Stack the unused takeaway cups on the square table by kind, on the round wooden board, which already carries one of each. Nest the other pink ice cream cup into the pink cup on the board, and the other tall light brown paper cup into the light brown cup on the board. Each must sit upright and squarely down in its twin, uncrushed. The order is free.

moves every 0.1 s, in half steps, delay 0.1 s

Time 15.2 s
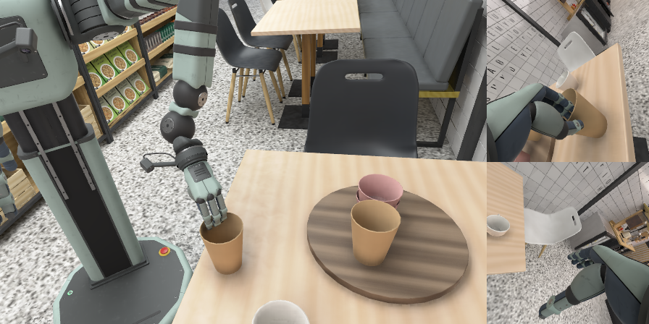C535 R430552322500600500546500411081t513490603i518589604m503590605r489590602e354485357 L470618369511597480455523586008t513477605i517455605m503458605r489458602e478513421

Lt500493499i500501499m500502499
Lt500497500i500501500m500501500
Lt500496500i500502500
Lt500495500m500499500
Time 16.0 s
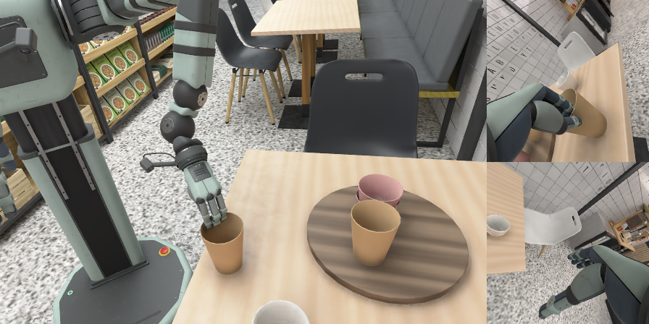C535 R430552322500600500546500411081t513490603i518589604m503590605r489590602e354485357 L470618369511597480455523586001t513471605i517457605m503459605r489459603e478513421

hold
Lt500496499
hold
L499486501
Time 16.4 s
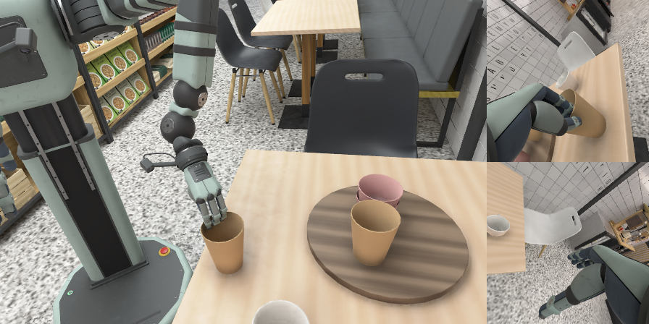C535 R430552322500600500546500411081t513490603i518589604m503590605r489590602e354485357 L470618369511597480455523586000t513472605i518457605m503460605r489460602e478513421

L499466501
L507440501
L521418501
L538410501
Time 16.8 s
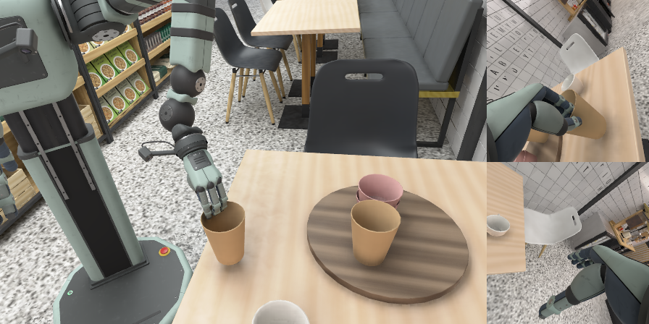C535 R430552321500600500546500411081t513490603i518589604m503590605r489590602e354484357 L473606368511597480455523586000t513472605i518457605m503460605r489460602e477502428

L555416501501500501500
L571428499
L582438496
L588450496
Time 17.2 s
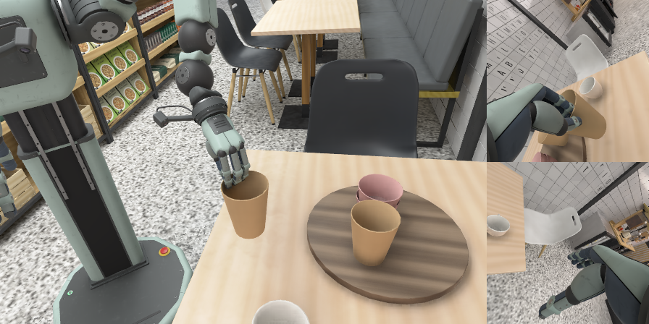C535 R430552322500600500546500411081t513490603i518589604m503590605r489590602e354485357 L488591368510597480455522587000t513472605i518457605m503460605r489460602e474490440

L592458498t499496499r501500500e505500530
L595466498
L598474498
L598480498
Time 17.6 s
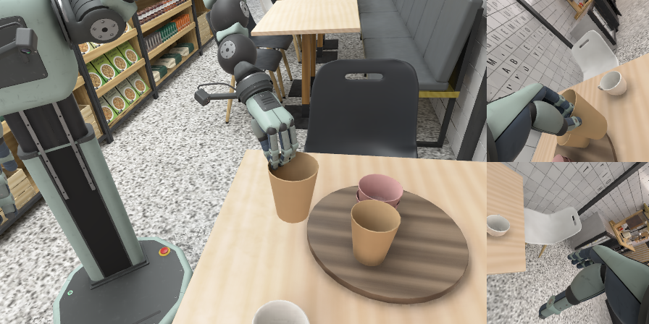C535 R430552322500600500546500411081t513490603i518589604m503590605r489590602e354485357 L509584367510598480455522587000t513471605i518457605m503460605r490459602e475491444

L599484496
L596490496499498499500
L592494498
L579496499
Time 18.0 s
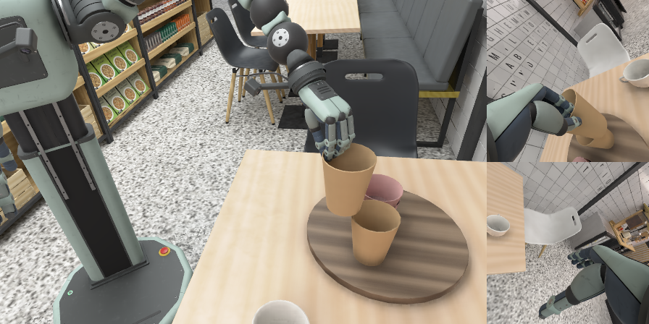C535 R430552322500600500546500411081t513490603i518589604m503590605r489590602e354485357 L531582365510597480455523586000t513471605i518457605m503460605r490459602e479499442

L557498499
L531498500t500496499r499500500
L510498501
hold
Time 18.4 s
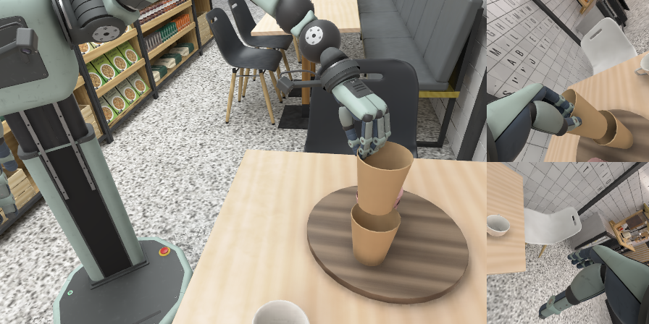C535 R430552322500600500546500411081t513490603i518589604m503590605r489590602e354484357 L540582365510597480455523586000t513471605i518457605m503460605r489459603e481504439

hold
hold
hold
L496518496
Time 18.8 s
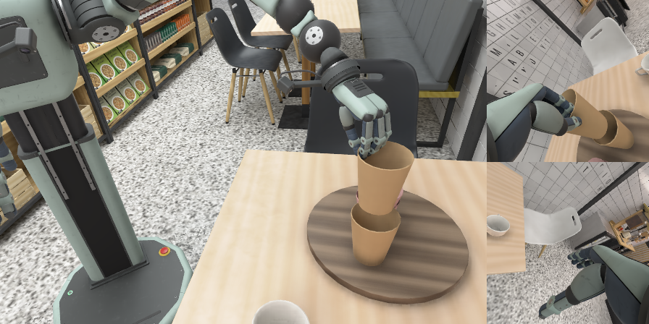C535 R430552322500600500546500411081t513490603i518589604m503590605r489590602e354484357 L540582365511597480455523586000t513471605i518457605m503460605r489459603e481504439

L496542493
L497562494499500496500
L497570497
L497566500
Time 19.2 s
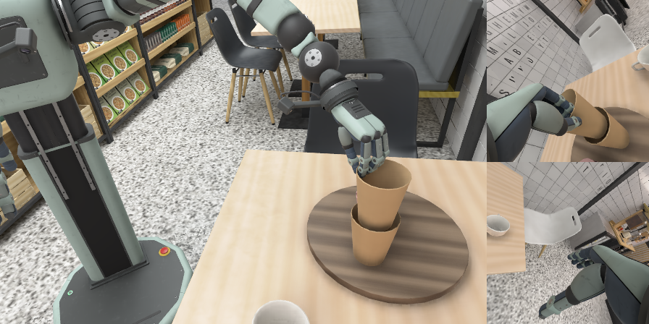C535 R430552321500600500546500411081t513490603i518589604m503590605r489590602e354485357 L540595363512597479455524586000t513471605i518457605m503460605r489459603e483512435

L496552501
L496536501
L496524501
L496510501
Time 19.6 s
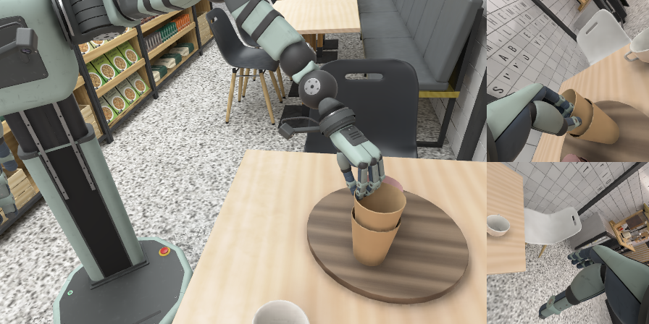C535 R430552322500600500546500411081t513490603i518589604m503590605r489590602e354484357 L540605363512597479455524586000t513471605i518457605m503460605r489459603e484519433

hold
Lr501502499
hold
Lt500497499i500502499r500501500
